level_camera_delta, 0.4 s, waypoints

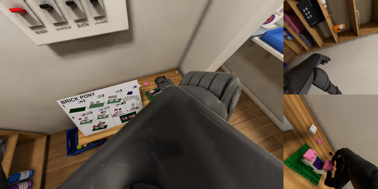R 146 609 388, 34 93 16, -42 0 91, 16, tips 16 25 107, 17 67 108, 7 45 63, -10 43 56, -22 42 51. L -633 309 78, -52 -14 84, 81 -40 44, 96, tips 15 12 123, 21 -106 124, 4 -106 125, -13 -107 122, -28 -104 102. Base. Head -44 62. Camera 1437, 0 88 47, 100 0 0

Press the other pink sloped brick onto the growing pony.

R501512501501501500485t501511495i503486493m500500500r500499500l500500500 L500500500500500500500 B500500500 E501500
